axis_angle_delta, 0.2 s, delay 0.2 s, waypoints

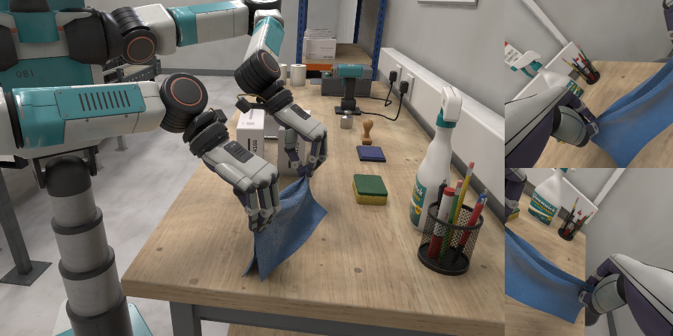R 525 196 998, 12 6 -99, 88 44 14, 0, tips 22 42 121, 21 57 122, 4 55 123, -12 56 119, -28 57 107. L 436 382 997, 7 3 -100, -89 -45 -7, 0, tips 21 -43 121, 21 -58 122, 4 -55 123, -13 -56 119, -28 -57 107. Camera 919 -110 1319, -73 54 -42, 59 81 0

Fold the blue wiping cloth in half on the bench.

right position: 3.0 2.0 4.2; rotation: 0.02 0.77 -0.63 0.1; thumb: 0.0 0.3 -0.1; index: 0.0 -0.1 0.0; middle: 0.0 0.1 0.1; ring: 0.0 0.0 0.0; little: 0.0 0.1 0.0
left position: 2.8 2.0 4.2; rotation: -0.27 0.96 0.11 0.3; thumb: 0.1 -0.2 -0.1; index: 0.0 0.2 0.0; middle: 0.0 0.0 0.0; ring: 0.0 -0.1 0.0; little: 0.0 0.0 0.0
